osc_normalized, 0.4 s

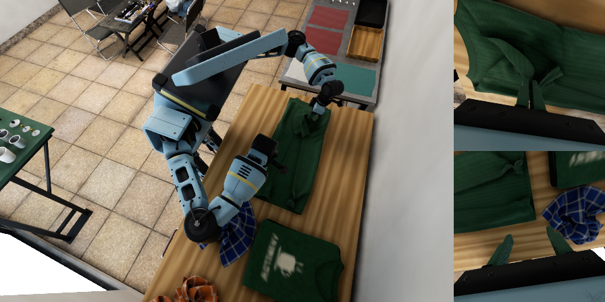R 372 -206 1010, 0 0 -100, 1 -100 0, 69. L 502 259 895, -21 -1 -98, 1 -100 1, 5. Base. Camera 439 -593 1852, -24 45 -86, 92 38 -5

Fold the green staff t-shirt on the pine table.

[0.000, 0.000, 0.000, 0.000, 0.000, 0.000, -0.25, -0.083, 0.037, 0.050, 0.011, -0.301, -0.003, 0.89, 0.000, 0.000, 0.000]
